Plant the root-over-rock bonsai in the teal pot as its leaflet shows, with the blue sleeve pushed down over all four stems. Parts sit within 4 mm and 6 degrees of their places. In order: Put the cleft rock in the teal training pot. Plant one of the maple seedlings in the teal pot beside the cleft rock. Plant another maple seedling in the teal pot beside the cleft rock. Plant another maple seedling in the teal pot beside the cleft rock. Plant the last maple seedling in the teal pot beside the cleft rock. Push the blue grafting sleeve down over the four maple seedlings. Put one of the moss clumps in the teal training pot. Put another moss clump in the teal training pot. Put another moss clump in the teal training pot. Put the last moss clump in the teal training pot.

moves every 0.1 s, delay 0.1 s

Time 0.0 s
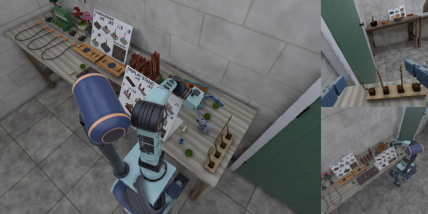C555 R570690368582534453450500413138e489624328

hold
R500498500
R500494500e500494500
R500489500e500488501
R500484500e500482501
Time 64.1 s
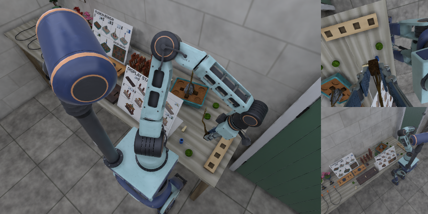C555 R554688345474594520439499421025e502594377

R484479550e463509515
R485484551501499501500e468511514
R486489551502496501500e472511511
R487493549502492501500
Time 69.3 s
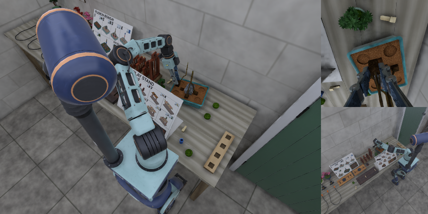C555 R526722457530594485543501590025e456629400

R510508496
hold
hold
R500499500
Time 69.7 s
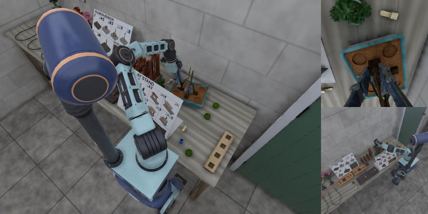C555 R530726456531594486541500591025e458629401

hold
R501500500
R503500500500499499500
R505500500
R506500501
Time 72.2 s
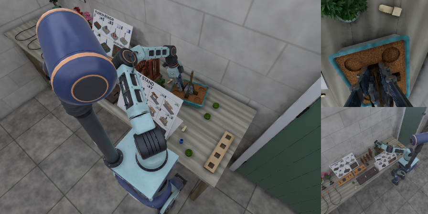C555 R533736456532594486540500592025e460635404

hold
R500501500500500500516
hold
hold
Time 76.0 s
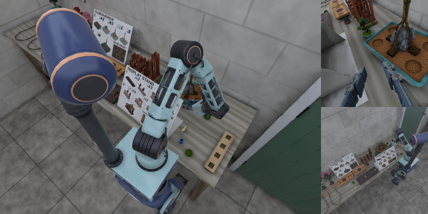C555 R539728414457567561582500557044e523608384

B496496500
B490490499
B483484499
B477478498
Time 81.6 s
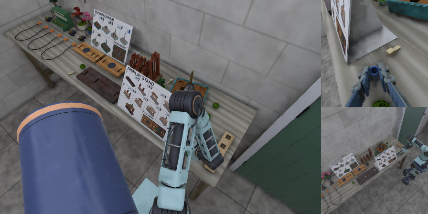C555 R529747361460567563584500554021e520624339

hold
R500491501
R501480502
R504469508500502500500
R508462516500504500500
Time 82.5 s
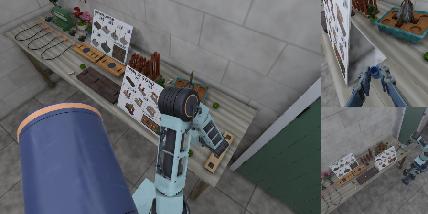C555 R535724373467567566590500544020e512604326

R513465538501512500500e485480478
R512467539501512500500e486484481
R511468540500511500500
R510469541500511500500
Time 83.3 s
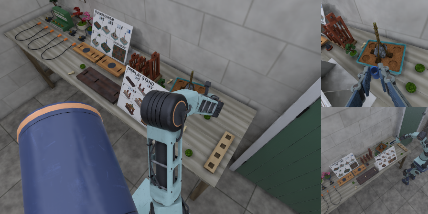C555 R545696409491567574599501512020e502592313

R501475544500510499500
R500478543501509499500
R499484533501506500500
R498489522501503500500
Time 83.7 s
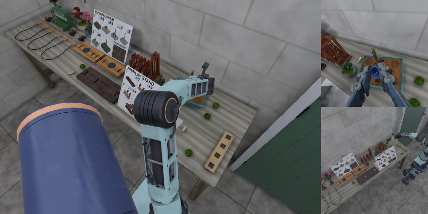C555 R545686427502567574600500498020e497595315

R499494511
hold
R500501500
hold
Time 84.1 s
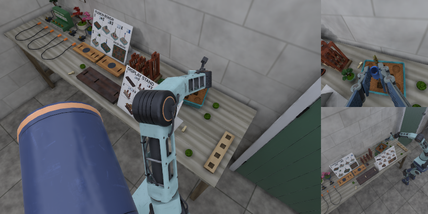C555 R545684431503567575600500496020e496596317

hold
hold
Re493504504
Re483510508
Re477514511
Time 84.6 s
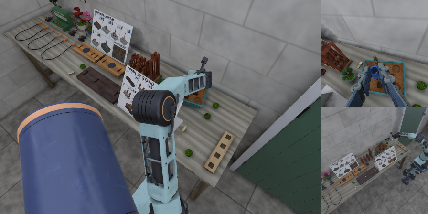C555 R545684431503567574600500496020e494597318

Re475517513
R500499501e474520513
Re475523513
Re476525514
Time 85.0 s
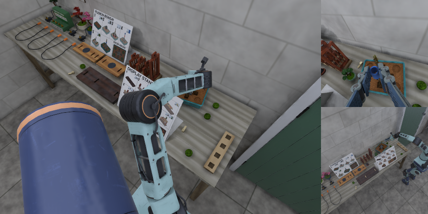C555 R545684431503567574600500496020e484604323

Re476528515
Re478530515
R500500500e481530513
Re489520508
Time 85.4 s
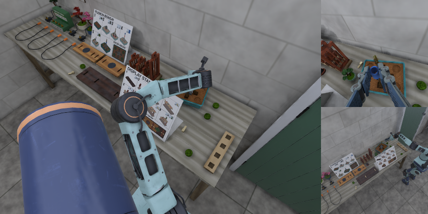C555 R545684431503567574600500496020e473616330

R500500500
hold
R500500500
hold
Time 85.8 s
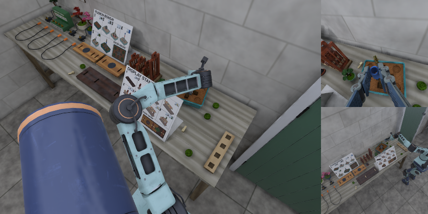C555 R545684431503567574600500496020e471621332

R500499502
R502496510
R503494520499500499500
R504499531
R503505536499500499500
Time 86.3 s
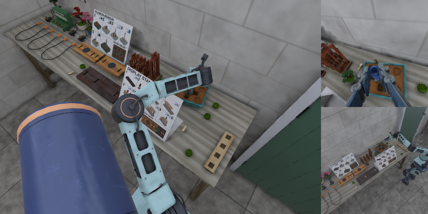C555 R546682436503568574600500496020e473622333

R502509530
R500508520
R500504509
hold
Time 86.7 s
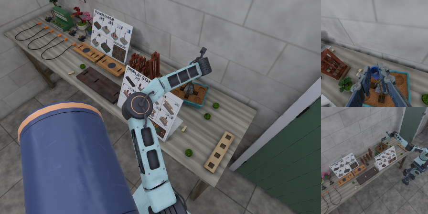C555 R547685449504569573600499496020e479629339

hold
hold
R499501500
R500503500e499504502
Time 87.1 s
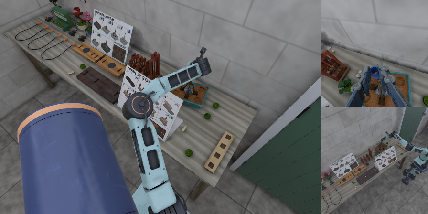C555 R547685449504568573600499496020e479629339

R500505500e499505502
R500505500e499503501
R500504500
R500505500
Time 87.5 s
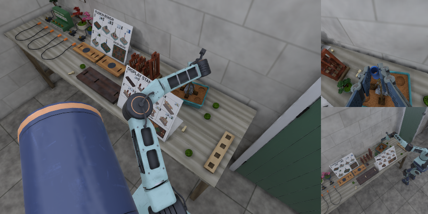C555 R547687449504568573600499496020e479630340

R500505500
R500503500
hold
hold
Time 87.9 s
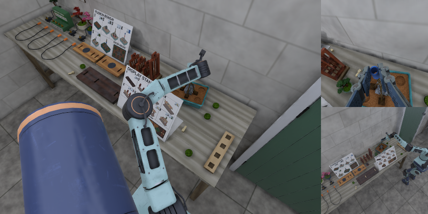C555 R547689449504568573600499496020e478631340

R500508500
R500517500
R501526500
R501530500
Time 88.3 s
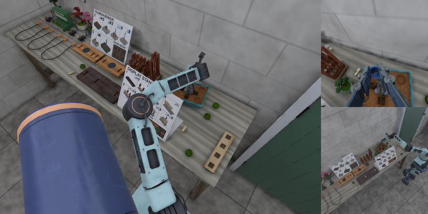C555 R547694449504568573600499496020e478632341

R500529500
R499527500e498515505
R500521499
R500517499
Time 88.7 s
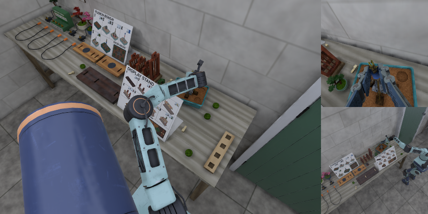C555 R547706449504568573600499496020e478638343

R501513500
R500511500
R500506500
hold
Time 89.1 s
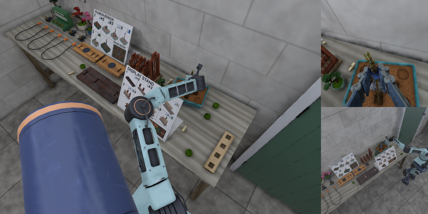C555 R547712449504568573600499496020e478641344

R500500500
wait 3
R500500500500500500515
R500500500500500500513
hold
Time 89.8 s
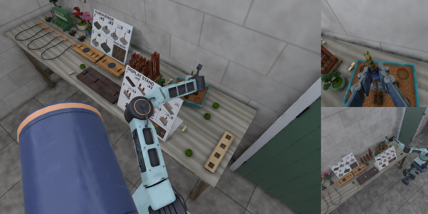C555 R547712449504568573600499496021e478641344

hold
hold
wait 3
R500495492
R500490484500500500524
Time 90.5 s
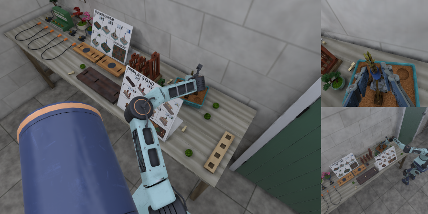C555 R547712449504568573600499496034e478641344

R500486477
R502487472
R508493464500502500500e488487490
R516500457501505500500e489491492
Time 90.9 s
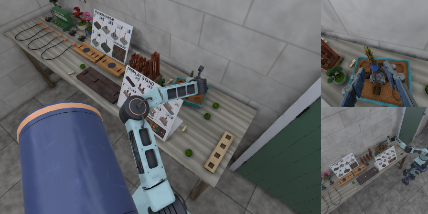C555 R547707440504568573600499496055e474635340

R520509454501507500500e493494494
R523515455500507500500e497499498
R524521457500507501500e500505502
R526526458500508501500e503510506
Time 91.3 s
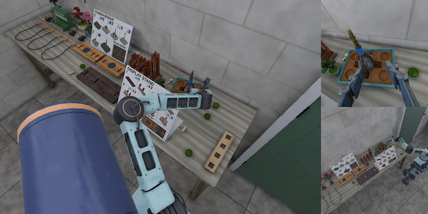C555 R555709420510567574599499487058e471633338

R525530462500508500500e506515509
R524534465499508500500e508520511
R524539471499507500500
R521540479499506500500
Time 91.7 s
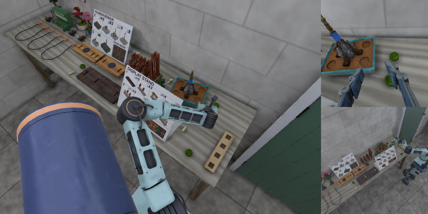C555 R565722403519566572597500475058e473639341

R514532491500504500500
R507522501
R502512504
hold
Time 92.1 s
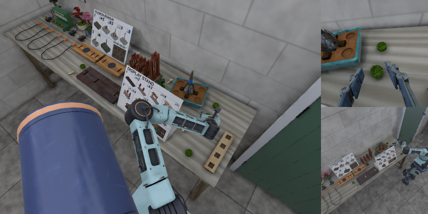C555 R572736398523566571595500470058e478649346

hold
hold
hold
hold
R501507503
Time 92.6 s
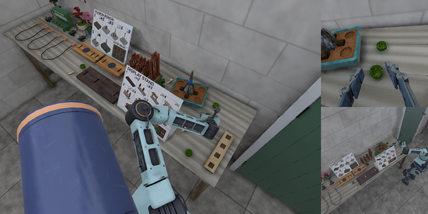C555 R572737399523567571595500470058e478650346

R501514507
R502517509499500501500
R502517509
R503516508
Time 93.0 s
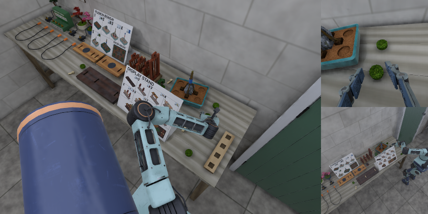C555 R572742401522567571595500470058e480653347

R502513507
R501508504
R500502501
hold
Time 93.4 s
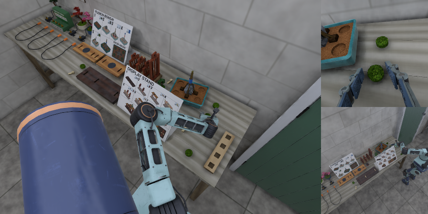C555 R573748404522567570595500470058e482657348

R500499500500500500460
R500500500500500500460
R500500500500500500460
R500500500500500500460
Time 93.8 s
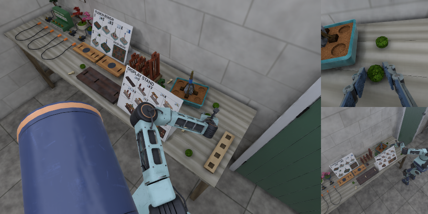C555 R573747404522567570595500470041e482657348

R500500500500500500490
R500500500500500500490
R500500500500500500490
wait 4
R500491500e497497499
R499482500
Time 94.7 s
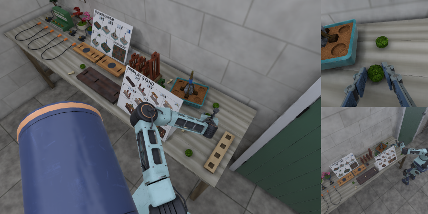C555 R573747404522567570595500470040e482657348

R498476502500495500500
R497472505500489499500
R495472508500485500500
R492472512501483500500
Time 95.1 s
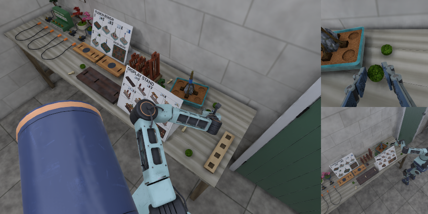C555 R572736406515567572598500480040e482651348

R490476517501483500500
R488480520500483500500
R487485523500483501500
R486492525500483501500
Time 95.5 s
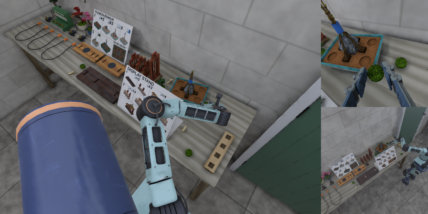C555 R568726413496567574600500506040e489646348

R487500526501484500500e517511504
R488507524501486500500
R491512518500491500500
R495514512
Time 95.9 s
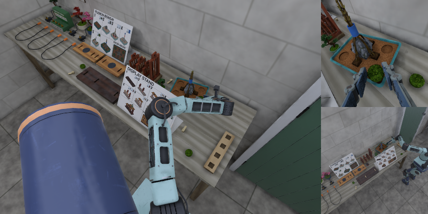C555 R562727424479567571596500528040e497650350

R498509506501500500500
R499503502501500500500
hold
hold
hold
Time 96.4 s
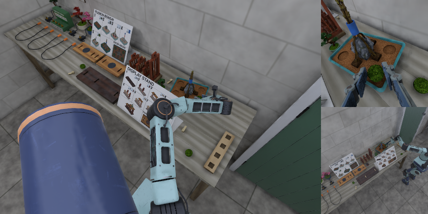C555 R561730427478567571596500530040e498653350

R499501502
R499503504
R498504505
R498503504
R498503504
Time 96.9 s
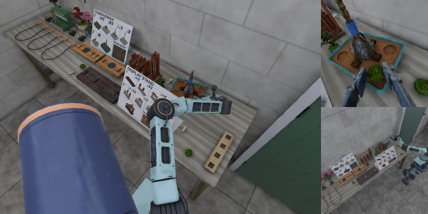C555 R561731428478567571595500530040e499653350

R498504504
R499504503
R500505501
R500506500
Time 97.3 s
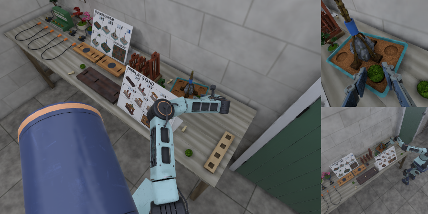C555 R560732430478567571595500530040e499654351

R500506500
R500505500
R500505500
R500506500
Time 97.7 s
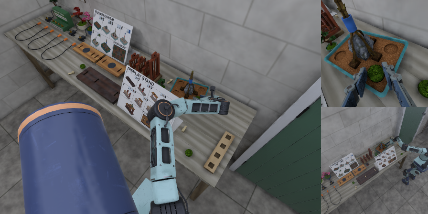C555 R560735430478567571596500530040e499656351

R500505500
R500500500
hold
hold
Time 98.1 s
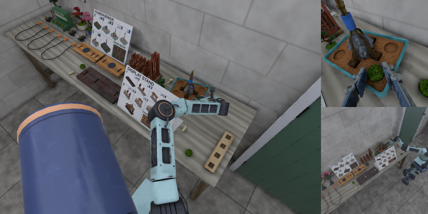C555 R560736430478567571596500530040e499656351

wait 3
R500500500500500500514
R500500500500500500507
hold
hold
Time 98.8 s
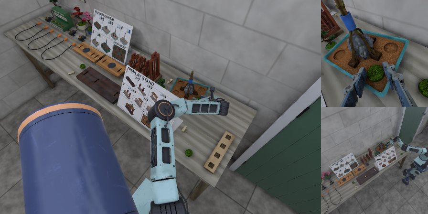C555 R560736430478567571596500530047e499656351

hold
hold
R501491499
R502482497500501500510
R506475493500504500500
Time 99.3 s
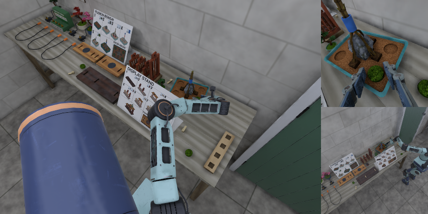C555 R560733429478567571596500529048e499655351

R511474490500507500500
R519477487500512500500
R526484484499516500500
R531493484500518500500e493495498
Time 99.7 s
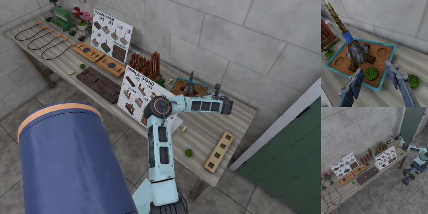C555 R567723424489567574599500515058e496648349

R533501485500518500500e496502500
R533511488500518500500
R532517492500518500500
R528523497499517500500
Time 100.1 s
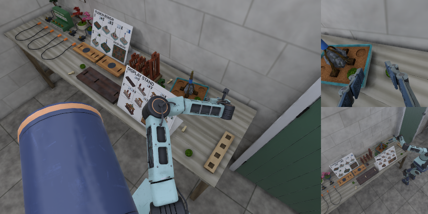C555 R581725418508567574599500488058e494647349

R523525501499516500500
R515524504500511499500
R507520507
R502512505
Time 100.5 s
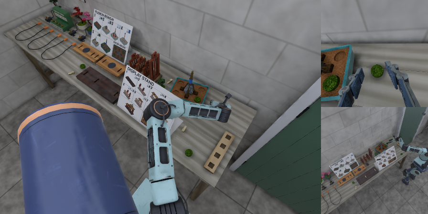C555 R589735419522567571595500470058e495653350

hold
R499500500
hold
R500501501
R501506504500501500500
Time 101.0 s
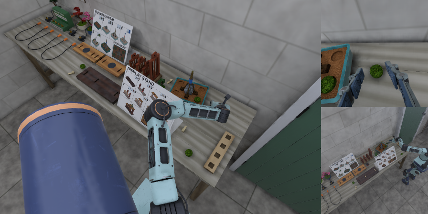C555 R590737420523567571595500470058e496655350

R501513508
R502517509
R503517509e507514502
R503515508e506516502
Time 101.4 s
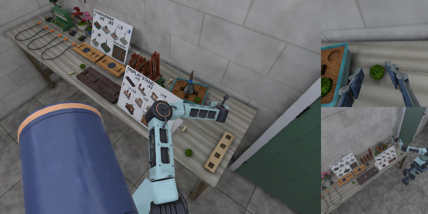C555 R590742423523567571595500469058e497658351

R501513507
hold
R500502501
hold
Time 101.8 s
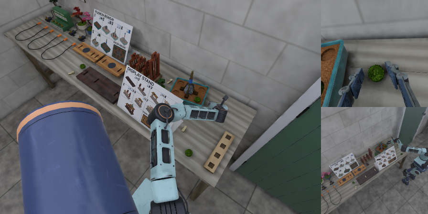C555 R591747426523567571595500469058e499663351

R500500500500500501460
R500500500500500501460
R500500500500500500460
hold
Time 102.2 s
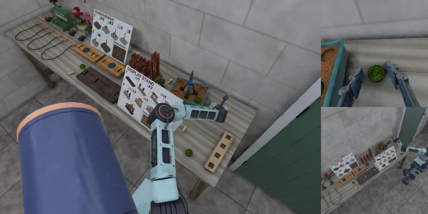C555 R591747426523567571595501469058e499663351

hold
R501500499500500500460
R501500500500500500490
R500500500500500500490
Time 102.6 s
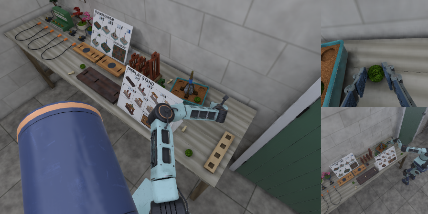C555 R591747426523567571595500469041e499663351

R500500500500500500490
hold
R500500500
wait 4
R500491500
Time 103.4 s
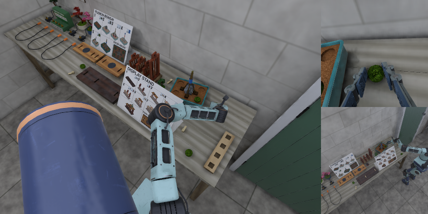C555 R591747426523567571595500469040e499663351

R499480501500499500500
R494470505500493500500
R488465509500487500500
R483465514500484500500
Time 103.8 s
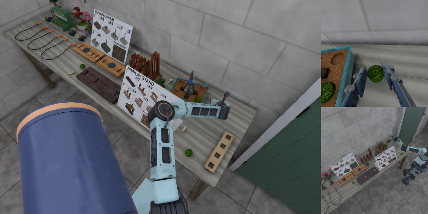C555 R589738427518567572597500476040e499658351

R478469518500483500500
R475477523500482500500
R472485527500481501500e513501500
R473496529500482501500
